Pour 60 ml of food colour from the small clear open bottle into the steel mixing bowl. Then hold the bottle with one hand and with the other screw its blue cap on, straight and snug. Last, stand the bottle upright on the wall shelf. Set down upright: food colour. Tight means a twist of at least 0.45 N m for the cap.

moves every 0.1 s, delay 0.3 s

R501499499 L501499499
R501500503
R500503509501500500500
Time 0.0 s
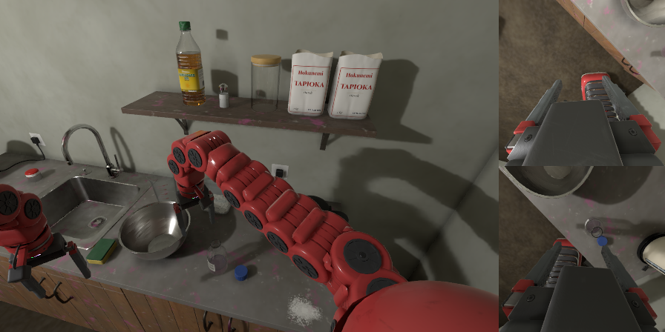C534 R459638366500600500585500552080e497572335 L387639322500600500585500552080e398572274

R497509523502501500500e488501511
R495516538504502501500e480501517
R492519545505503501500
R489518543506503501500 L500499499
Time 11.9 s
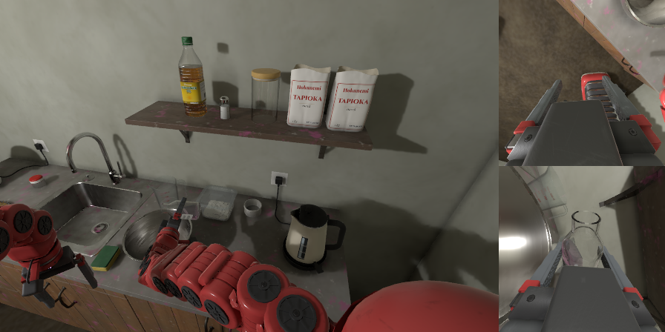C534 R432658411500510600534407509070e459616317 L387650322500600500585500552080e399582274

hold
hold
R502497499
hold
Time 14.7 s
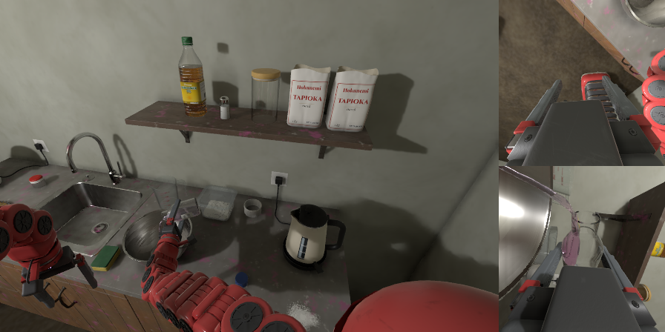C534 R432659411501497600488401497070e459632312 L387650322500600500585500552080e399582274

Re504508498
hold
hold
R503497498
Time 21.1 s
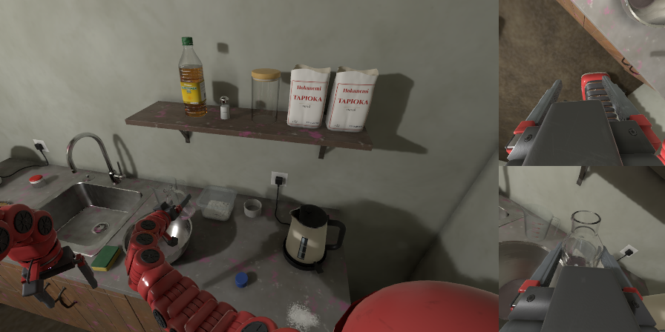C534 R433648410512527595588453503069e460632307 L387650322500600500585500552080e399583274

R502517494505488468500
R502517495506489468500
R502516495507490468500
R502514495508492469500
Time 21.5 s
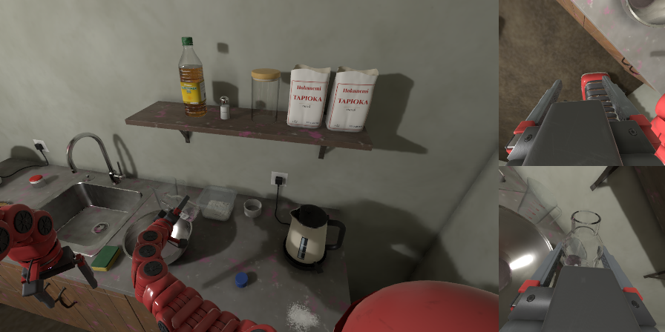C534 R434652408509521597567426510069e462637305 L387650322500600500585500552080e399583274

R501513495508493471500
R502508497508495472500
R502503498508497474500
R502500498507498476500
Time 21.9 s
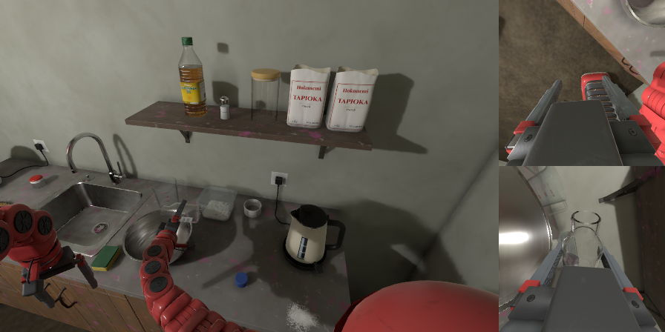C534 R434658407503509600530405508069e466646302 L387650322500600500585500552080e399583274

R502499498506499479500
R501496498506500481500
R502496499505500483500
R502497499504500486500
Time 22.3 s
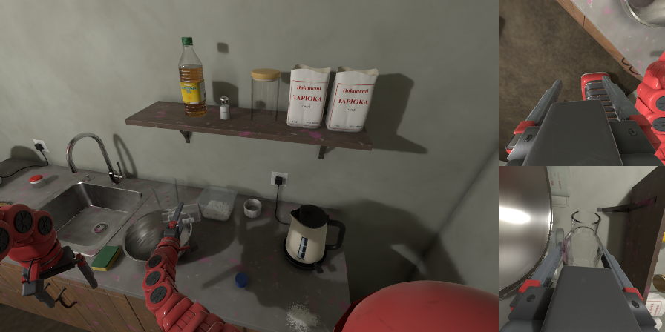C534 R434660406501500600501400500069e466648301 L387650322500600500585500552080e399583274

R501496499503500490500
R501497499503500493500
hold
R501497498500500499500
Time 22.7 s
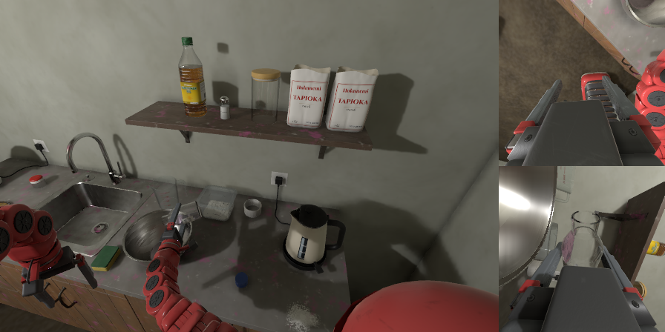C534 R434659406501495600485401496069e466648302 L387650322500600500585500552080e399583274

R501496498499500503500
R502497498498500508500
R503498499496500514500
R503497499494500521500
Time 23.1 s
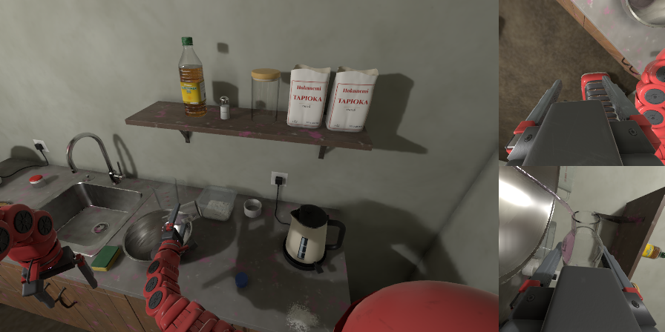C534 R434659406501494600481402494069e465648302 L387650322500600500585500552080e399583274

R505494499492500527500 L502499500
R509489499491498531500 L504502505
R516485500490497532500 L509506512e504491513
R522480500489496533500 L519513524501501500500
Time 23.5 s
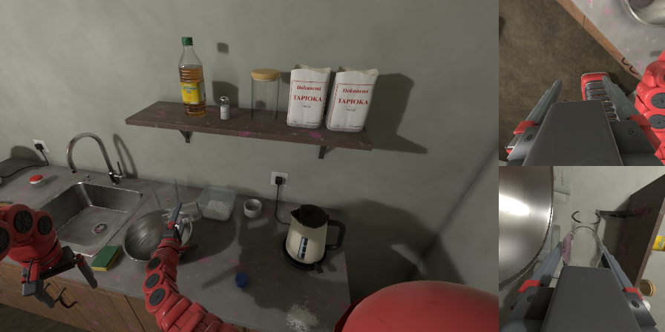C534 R434659406501501600503400501069e467648301 L387650322500600500585500552080e399583274

R528478501489495533500e524498493 L529518534502502501500
R534476502489494533500e522492491 L543525539502504500500
R540476503488493533500 L552529540503505501497
R544475504488493534500 L561532536504507500500
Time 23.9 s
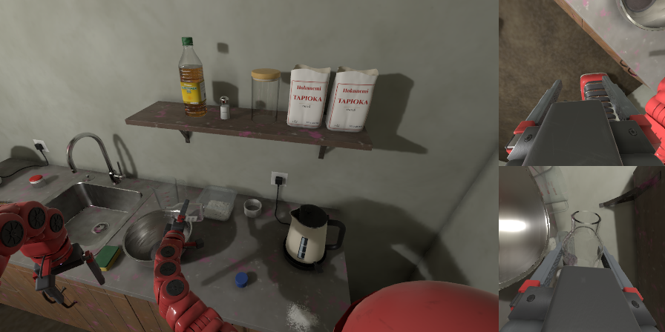C534 R438655406496513599535407514069e473650300 L390653327501600499586500552080e400581278

R547476504487493534500 L564532532505508501500
R548481503486493533500 L567532528506509500500
R544485502486492532500 L568532526506510500500
R540490501485492530500 L570532523507512500500
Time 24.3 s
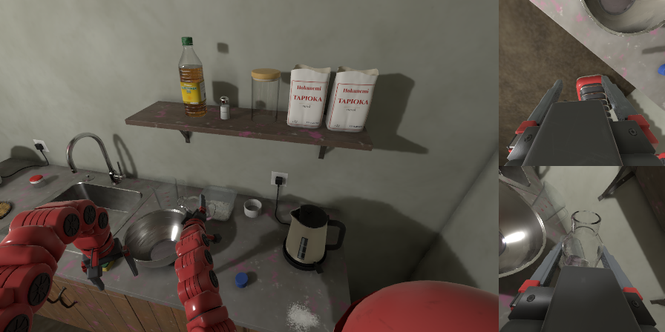C534 R450649406480524595565430531069e479646295 L407664340501600501589498546077e410584289

R535493501485492529500 L570532522508514500500
R530495500485493526500 L571531520509516500500
R527496499486494523500 L572530519510518499500
R520496498489495518500 L572530517510521499500
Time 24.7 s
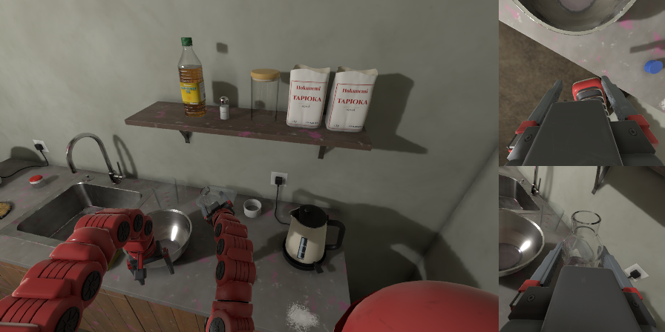C534 R465646408463530588581465546069e488641299 L429675349502600507594496535077e424591295

R513497498492496513500 L573530516512524499497
R507497498495497508500 L573529516514529499500
L572528514516533498500
L566523513519538498500
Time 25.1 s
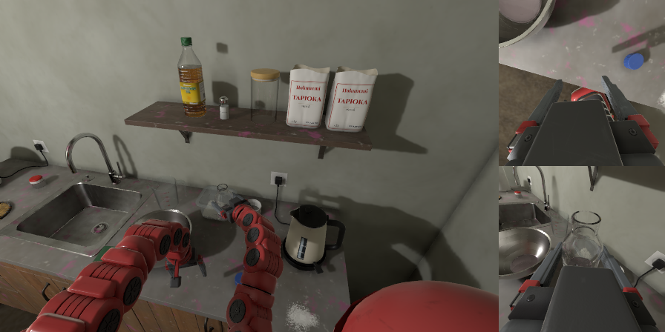C534 R474645408450531581584494555069e498639305 L453686355505599515599493514077e438598298

R499498498 L556518511520540497500
L542511508520540498500
L530506506518537498500
L518501504515529498500
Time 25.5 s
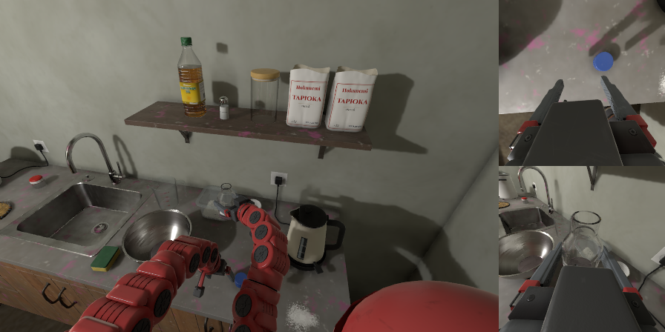C534 R475645408446531579583500556069e501639307 L476696360515595528596492474074e450607298

L511500502511520498497
L505499500507511499497
L502499499504505499497
hold
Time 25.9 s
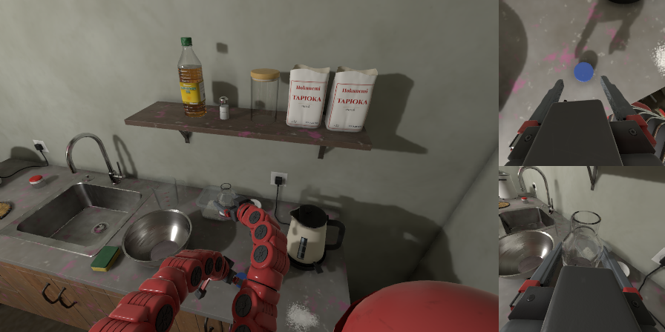C534 R475645408446531579583500556069e501639307 L486698362530588535578498438074e450616295

hold
hold
hold
hold
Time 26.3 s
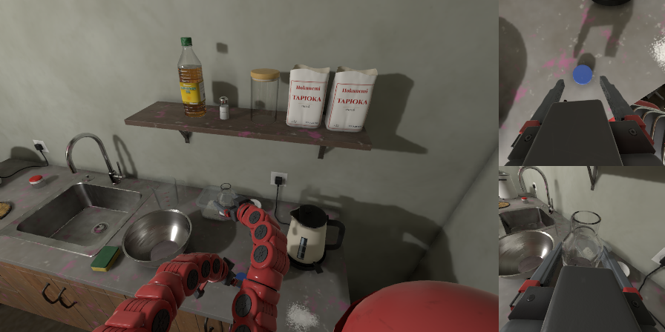C534 R475645408446531579583500556069e501639307 L487698362534587537574501432071e449619293

hold
hold
L500497497
hold
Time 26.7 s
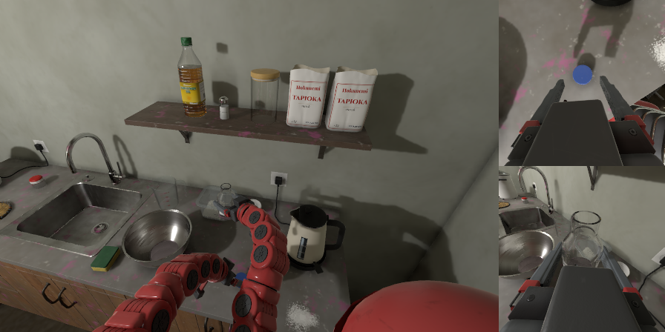C534 R475645408446531579583500556069e501639307 L487698362534586537574500432071e448619293

hold
hold
R499498498
hold
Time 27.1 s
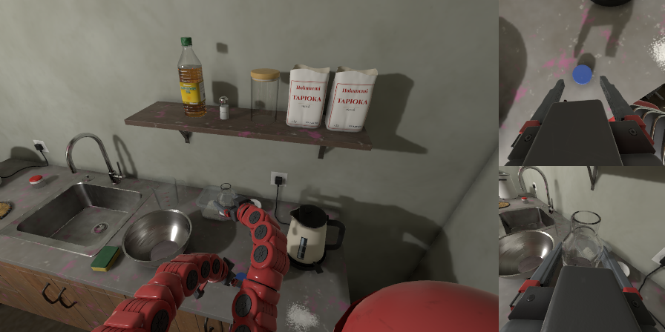C534 R475645408446531579583500556069e501639307 L487698362534586537574501432071e448618293

hold
R500497498 L501501499
L502504500
L505511503
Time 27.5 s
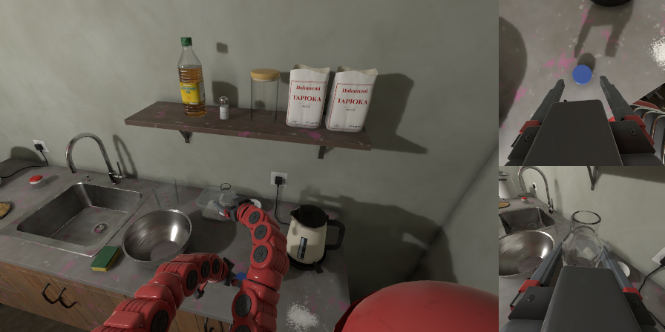C534 R475645408446531579583500556069e501639307 L487698362534586537574500432071e448618293

R500498498 L507517506499501500500
L508522508
L508522508
L507519505
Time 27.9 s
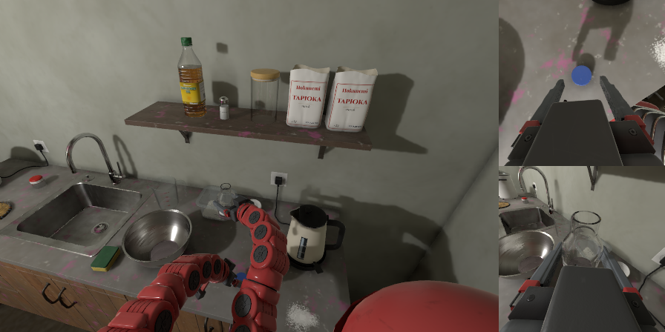C534 R475645408446531579583500556069e501639307 L489702363534587536573500432071e451622294

L504512504501499501460
L501505502501499501460
L500500500501500500460
L500498499501500500473
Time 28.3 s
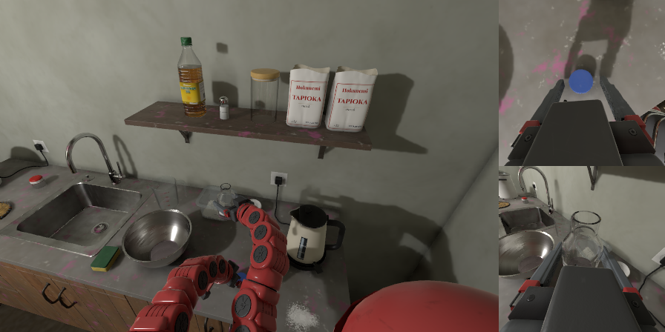C534 R474645407446531579583500556069e501639307 L491708365534587535573499431071e455629296

hold
hold
L499497498
L499492498
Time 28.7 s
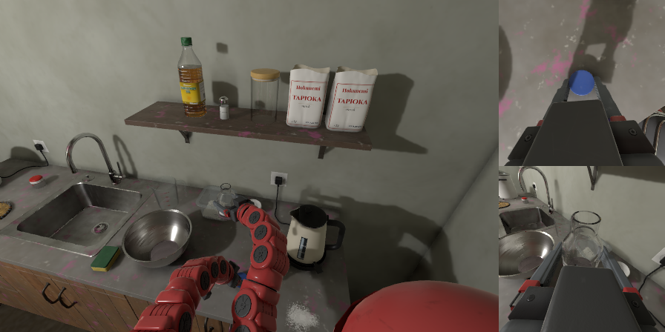C534 R475645408446531579583500556069e501639307 L491709366534587536573500432046e456630296

L499483498
L496468498500501500500
L492454496500503500500
L480443493499506500500
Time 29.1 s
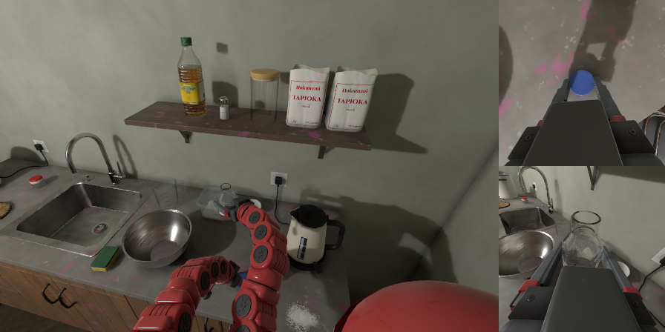C534 R475645408446531579583500556069e501639307 L491708366534587536573500432046e456630296

R499498497 L470438491499509499500
R498501494 L461436489499512499500
R497506488501501499500 L457437488499514499500
R494516479501501498500 L455438486499515500500
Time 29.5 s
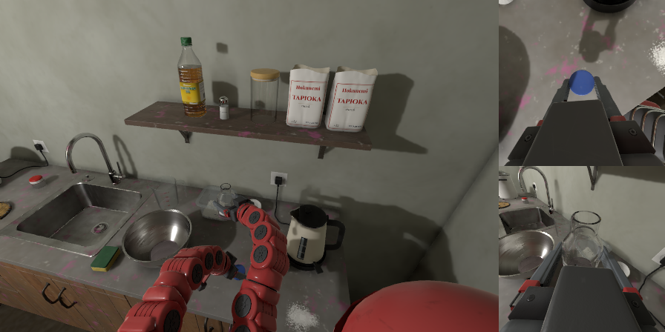C534 R475645408446531579583500556069e501639307 L488694366534587535571501429046e452623294

R492526470502501496500 L455440485499516500500
R488538462503501495500 L456444483499516500500
R486544457504502494500 L459451483499515499500e460471506
R483548454504503494500 L469461486499512499500e463470505
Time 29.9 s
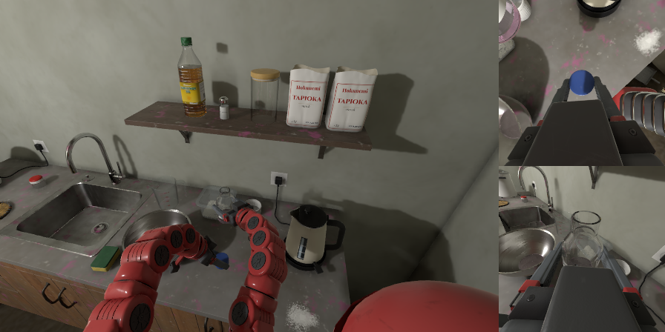C534 R474648404447531579583498556069e499640304 L474673363539587530560501420046e441614292

R481548453504503494500 L477473489499509500500e471475504
R479548451503502494500 L487484493e483485503
R477543451503501495500 Le492493502
R477535450502501496500
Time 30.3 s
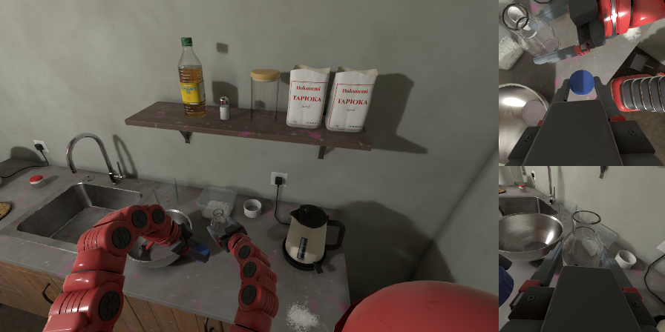C534 R469662390451531582584491553069e495649288 L461658359544587523547500412046e430604293

R478524452502501497500
R480511457e492495458
R484500465
R490496474
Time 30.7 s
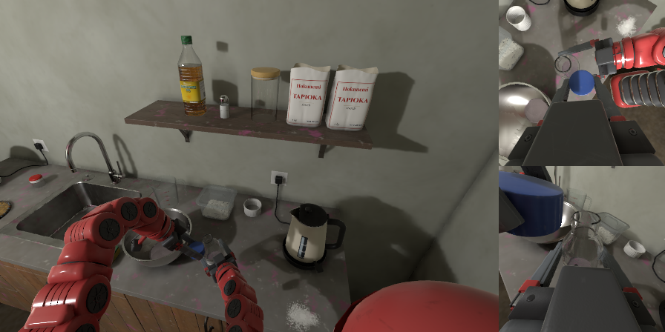C534 R462675375455531584584484551069e492656269 L458654358544587522544500410046e426599293

R494496483
R497496491
hold
hold
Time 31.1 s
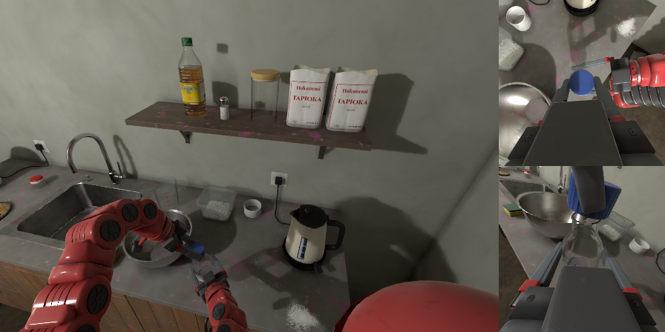C534 R457678364456531584584483551069e489655257 L458655358544587522544500410046e426600294

hold
R501499499 L501502497500500499500
R501499500 L500505497
L500507497
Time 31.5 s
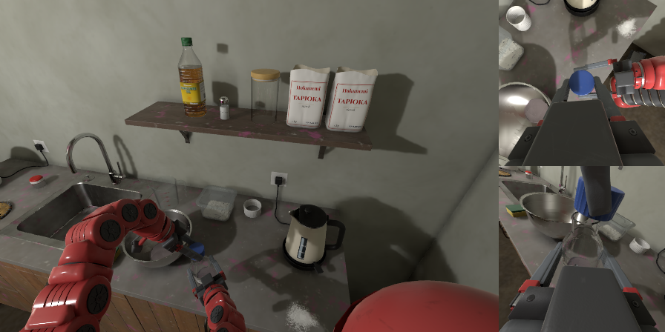C534 R456677362455531584584483551069e489654255 L458655358544587522544500410046e426600293

L500506498
R502498500
R504498501 L500502499
R505497501501499500500
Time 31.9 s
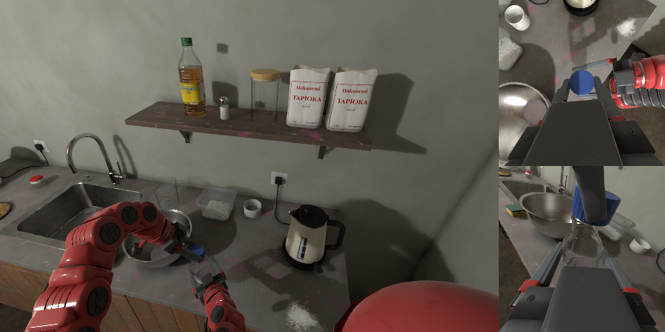C534 R456677363455531584584483551069e489655255 L458657357545586521544499410046e425602293

R505497501 L500501498
R502497500499500503500 L500501498
R499499498497500505500 L501501498
R496499496495500508500 L500501498
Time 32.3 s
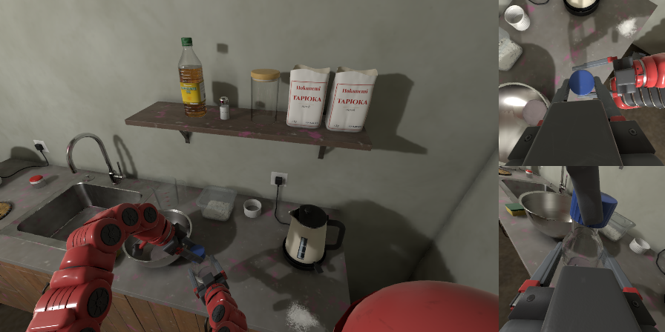C534 R457678363455531584584482552069e490655255 L458658358546586522544500410046e425602293

R494499495494500509500 L500502498
R493498494494500509500 L500502498
R493498495495500508500 L500503498
R495498496497500506500
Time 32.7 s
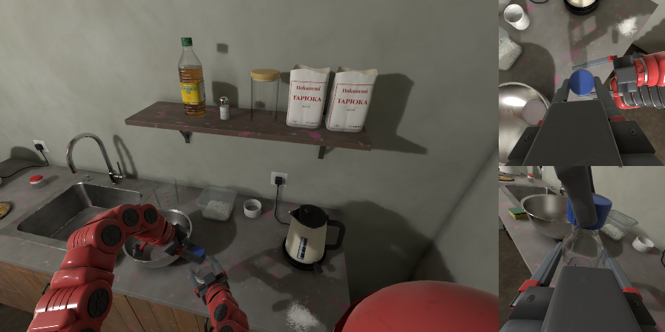C534 R457678363453531583585489552069e490655256 L458659358545586522544499410046e425603293

hold
hold
hold
hold
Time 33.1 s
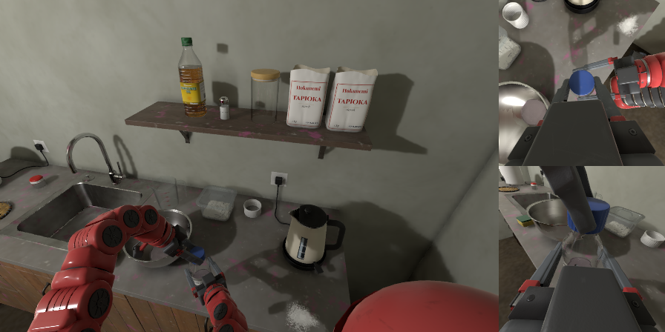C534 R455678362450531581585499552069e488653256 L458660358545587522544499410046e425603293

hold
R501499499 L502499498
hold
L502500498
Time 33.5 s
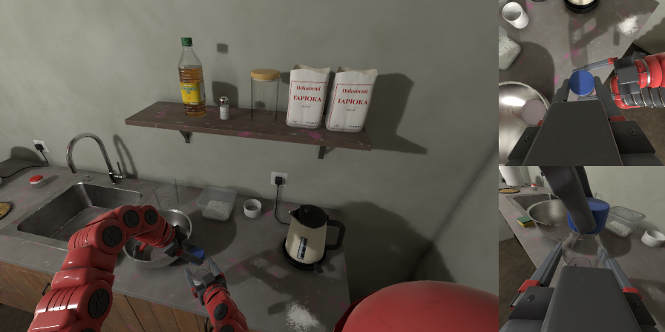C534 R454678362450531581585500552069e488653256 L458660358545587522544499410046e425603293

hold
R500499499
hold
hold
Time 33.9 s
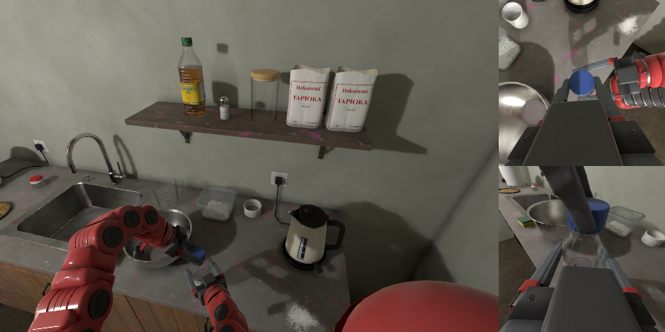C534 R455678362450531581585500552069e489654256 L458660358545587522544500410046e426603293

L502501498
L502503498
L502505498
L501504498
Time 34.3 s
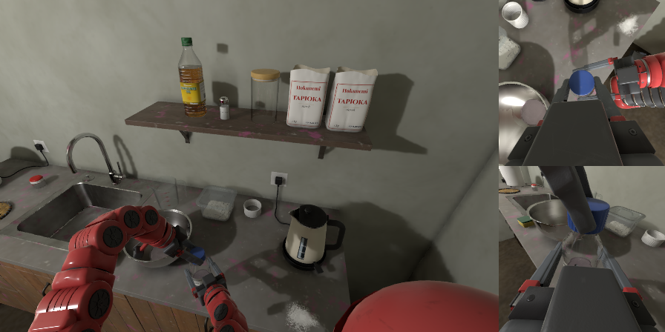C534 R455678362450531581585500552069e489654256 L458660357545587522544500410046e426603293

R499498499500495499500
R498498498500490500500 L502500498500500499500
R497498498500483500500
R497498497500478500500
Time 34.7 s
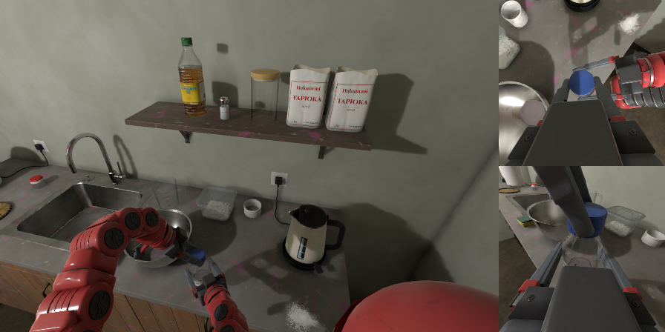C534 R455678361449531581585500553070e489654256 L458662358545587522544500410046e426604293

R496498496500474500500
R496498495499472500500 L503500498
R497498495499472500500
R497498494499472500500
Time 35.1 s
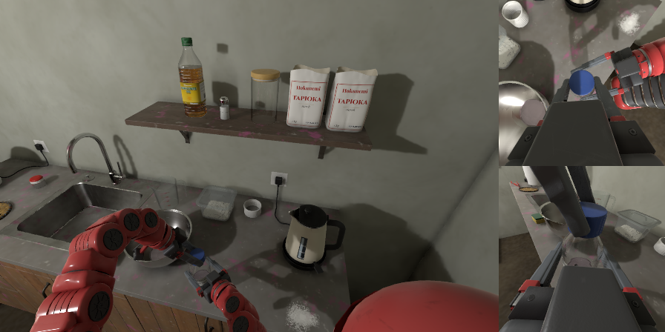C534 R454678361436531570573499568069e494658261 L458662358545586523545500411046e425605292

R498498494500472500500
R498498494500473500500
R499498494500475500500
R500498494500478500500
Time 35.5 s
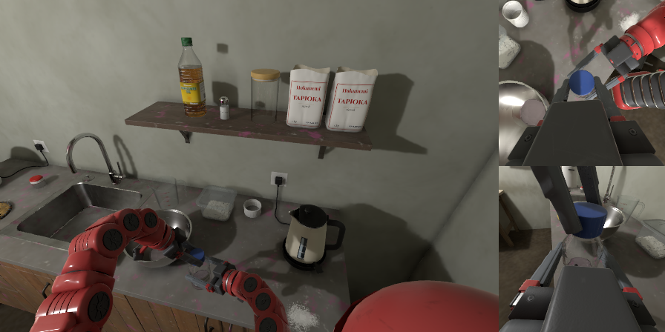C534 R453678360417531546548499588070e504663276 L458662358545586523545500411046e425605292

R501497495500483500500
R500497495500487500500 L503499498500500500522
R501497497 L503499498
hold
